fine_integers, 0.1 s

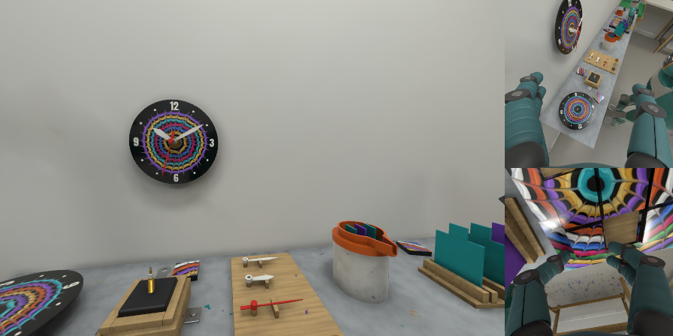R 379 -605 41, -18 -3 -98, -18 -98 7, 54, tips 0 -36 145, 12 36 147, -12 34 146. L 423 315 349, 27 -77 -58, -92 -38 8, 126, tips 0 75 145, 12 -74 147, -12 -74 147. Base. Camera 198 -14 235, 99 -15 -5, -15 -99 0
37931,-60526,4113,30646,-2805,-2794,5441,0,-3650,14546,1151,3558,14700,-1152,3445,14630,42279,31538,34909,20022,-12802,9690,12610,0,7515,14544,1151,-7410,14652,-1152,-7410,14652,0,0,0

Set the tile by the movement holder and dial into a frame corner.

37848,-60412,5513,30648,-2804,-2790,5822,0,-3835,14548,1151,3735,14701,-1151,3670,14709,42275,31539,34915,20021,-12803,9691,12610,0,7516,14544,1152,-7410,14652,-1151,-7410,14652,3,4,0
